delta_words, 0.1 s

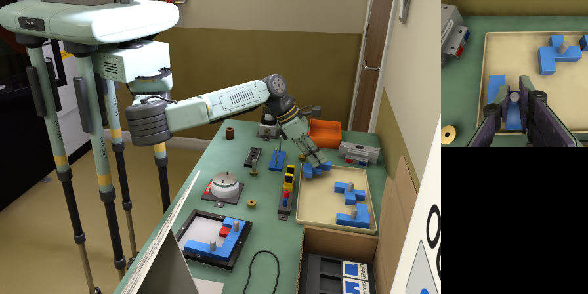R 276 528 941, 58 80 -16, -26 0 -97, 12. Base. Camera 596, -1 46 89, 100 1 0

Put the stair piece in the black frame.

R left 1 up 48 near 2 cw 1 close 12 B500500500
